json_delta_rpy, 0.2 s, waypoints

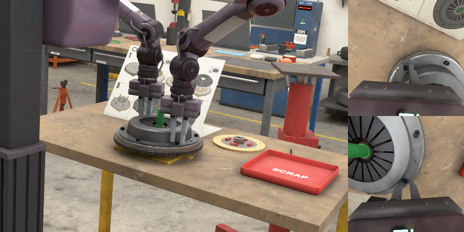R 350 -200 875, 0 0 -100, 31 -95 0, 19. L 473 6 875, 0 0 -100, 30 -95 0, 15. Base. Camera -870 -909 1296, 83 50 -24, 53 -84 9

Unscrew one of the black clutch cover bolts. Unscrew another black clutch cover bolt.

{"right": {"position": {"x": -0.6, "y": 0.4, "z": -5.5}, "rotation": {"roll": 0.0, "pitch": -0.5, "yaw": 3.0}, "grip": 0.00}, "left": {"position": {"x": -0.4, "y": 0.3, "z": -5.4}, "rotation": {"roll": 0.0, "pitch": 0.0, "yaw": 3.5}, "grip": 0.00}}
